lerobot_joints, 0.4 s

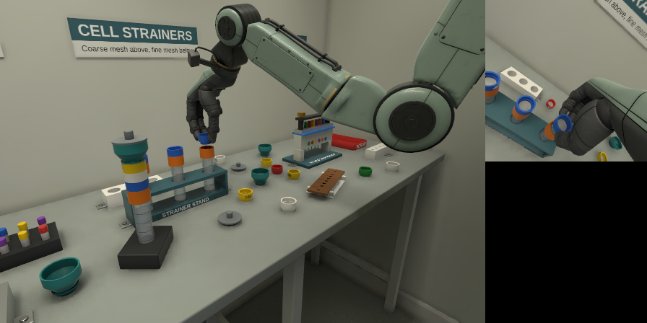R joints -48 14 109 -14 -89 19, 477 402 168, 0 -1 -100, 90 43 0, 28, tips 19 31 148, 31 79 150, 8 78 149, -14 52 67. Torso joints 712. Base. Camera -181 452 320, 92 -20 -33, -22 -98 -3
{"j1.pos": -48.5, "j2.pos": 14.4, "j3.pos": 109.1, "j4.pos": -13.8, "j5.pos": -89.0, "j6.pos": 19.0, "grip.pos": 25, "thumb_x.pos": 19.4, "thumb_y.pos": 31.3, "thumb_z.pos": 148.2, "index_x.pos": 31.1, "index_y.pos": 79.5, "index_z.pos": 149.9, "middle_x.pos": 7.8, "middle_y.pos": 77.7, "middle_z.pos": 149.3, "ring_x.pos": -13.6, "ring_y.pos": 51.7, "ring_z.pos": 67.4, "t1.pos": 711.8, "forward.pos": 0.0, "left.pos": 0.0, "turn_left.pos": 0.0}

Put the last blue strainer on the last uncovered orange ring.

{"j1.pos": -48.6, "j2.pos": 14.3, "j3.pos": 108.7, "j4.pos": -13.7, "j5.pos": -88.2, "j6.pos": 19.4, "grip.pos": 12, "thumb_x.pos": 20.6, "thumb_y.pos": 45.1, "thumb_z.pos": 145.1, "index_x.pos": 29.5, "index_y.pos": 70.7, "index_z.pos": 147.4, "middle_x.pos": 7.8, "middle_y.pos": 72.4, "middle_z.pos": 147.6, "ring_x.pos": -13.6, "ring_y.pos": 51.8, "ring_z.pos": 67.5, "t1.pos": 711.8, "forward.pos": 0.0, "left.pos": 0.0, "turn_left.pos": 0.0}
